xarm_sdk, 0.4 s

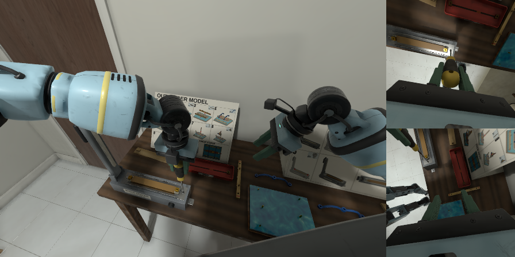R 390 -275 271, 22 41 -88, 88 -47 1, 50. L 398 -25 226, -1 -2 -100, -44 -90 2, 33. Base. Head -10 41. Camera 108 -15 642, 74 -14 -66, -18 -98 0
right.set_servo_cartesian([390.3, -275.4, 271.2, 179.5, -27.8, 62.4])
right.set_gripper_position(388)
left.set_servo_cartesian([397.5, -25.2, 226.0, 178.9, 0.2, -25.9])
left.set_gripper_position(252)
base.move(0.0, 0.0, 0.0)
head.move(-10.4, 41.0)

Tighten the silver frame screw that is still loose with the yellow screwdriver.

right.set_servo_cartesian([390.9, -275.3, 271.0, 179.6, -27.7, 62.3])
right.set_gripper_position(465)
left.set_servo_cartesian([398.8, -23.5, 220.9, 179.2, 0.0, -47.3])
left.set_gripper_position(0)
base.move(-0.1, 0.1, 0.0)
head.move(-10.5, 40.9)
